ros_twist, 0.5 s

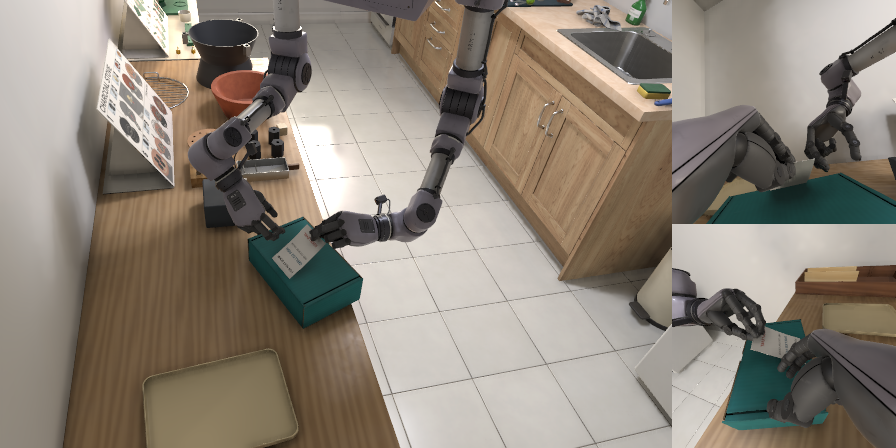R 327 -75 922, -48 40 -78, 76 64 -14, 40, tips 15 19 124, 23 75 125, 5 74 125, -11 40 66, -27 37 59. L 339 34 942, 33 -80 -50, -61 22 -76, 0, tips 15 -36 124, 20 -46 124, 5 -49 124, -12 -43 56, -28 -40 51. Base. Camera 1135 353 1748, -70 -24 -67, -39 92 8

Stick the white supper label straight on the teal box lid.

right_twist: {linear: {x: 0.055, y: 0.084, z: -0.034}, angular: {x: 0.02, y: -0.04, z: 0.19}}
right_gripper: {position: 0.040}
right_thumb: {thumb_x: 0.000, thumb_y: 0.000, thumb_z: 0.000}
right_index: {index_x: 0.000, index_y: 0.000, index_z: 0.000}
right_middle: {middle_x: 0.000, middle_y: 0.000, middle_z: 0.000}
right_ring: {ring_x: 0.000, ring_y: 0.000, ring_z: 0.000}
right_little: {little_x: 0.000, little_y: 0.000, little_z: 0.000}
left_twist: {linear: {x: -0.028, y: 0.017, z: -0.064}, angular: {x: 0.15, y: 0.31, z: -0.04}}
left_gripper: {position: 0.000}
left_thumb: {thumb_x: 0.000, thumb_y: -0.003, thumb_z: 0.000}
left_index: {index_x: 0.000, index_y: 0.000, index_z: 0.000}
left_middle: {middle_x: 0.000, middle_y: 0.000, middle_z: 0.000}
left_ring: {ring_x: 0.000, ring_y: 0.000, ring_z: 0.000}
left_little: {little_x: 0.000, little_y: 0.000, little_z: 0.000}
cmd_vel: {linear: {x: 0.000, y: 0.000}, angular: {z: 0.000}}
